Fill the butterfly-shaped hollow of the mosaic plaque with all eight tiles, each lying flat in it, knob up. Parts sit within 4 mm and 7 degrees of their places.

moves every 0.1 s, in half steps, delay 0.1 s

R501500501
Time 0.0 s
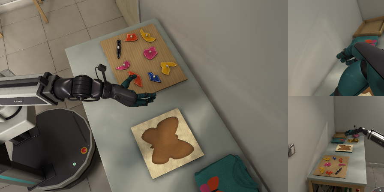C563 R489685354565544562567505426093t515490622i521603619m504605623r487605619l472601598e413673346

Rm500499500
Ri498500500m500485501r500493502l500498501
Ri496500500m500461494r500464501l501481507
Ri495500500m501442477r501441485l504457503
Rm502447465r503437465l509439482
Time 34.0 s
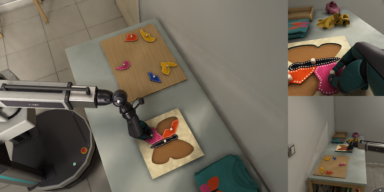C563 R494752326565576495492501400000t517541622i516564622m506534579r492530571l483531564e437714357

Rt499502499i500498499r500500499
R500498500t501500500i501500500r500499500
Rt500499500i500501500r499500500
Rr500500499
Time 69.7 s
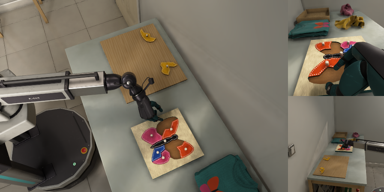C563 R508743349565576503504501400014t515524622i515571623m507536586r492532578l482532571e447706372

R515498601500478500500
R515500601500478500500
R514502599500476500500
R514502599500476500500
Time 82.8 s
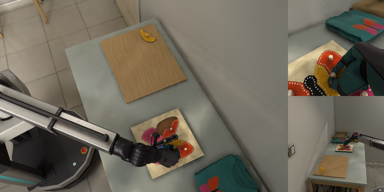C563 R522752309527578556583511445000t515535622i516560622m507534578r492530571l483531564e461711304

R501500501t500499500i500501500r500500501l501500501
R501498501t500497500i500503500r501500500l501500500
R501492501t500491500i499507501m500501503r500500502l501501502
R500486503t500490500i499509501m500501505r499501503
R500474506500498500500m500502506
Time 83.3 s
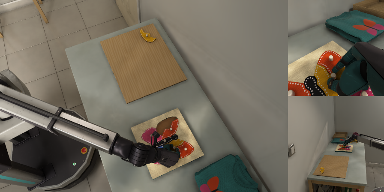C563 R522751309527578556583511445002t515532622i516564622m507534579r492530571l482531564e461710304

R498466516m500501505r500501503l500501502
R493470542500496500500r500501503l500501502
R488478569499494499500m500501502l500501502
R486488587500492497500r500500502l500501504
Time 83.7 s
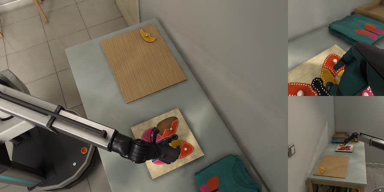C563 R521745314526578557584511446014t515524622i515571623m507536585r492531576l482532566e460705307

R484494600500492497500
R483496604499490499500l500500502
R481496606500490500500l500500501
R483498604501490499500l500500501
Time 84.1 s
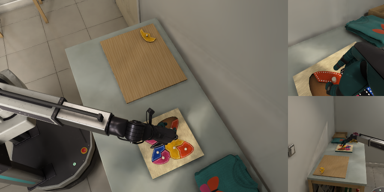C563 R517743335524578557587509452014t515524622i515571623m507536586r492531578l482533570e456704324

R483498604500490497500
R481498606500490497500
R481500608501490499500
R483500604501490499500
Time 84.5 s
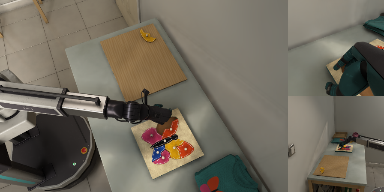C563 R513743358521578559590508458014t515524622i515571623m507537586r492531578l482532570e451704342

R483500604500490497500
R481500606500490497500
R483500604501490499500
R483500604501490499500
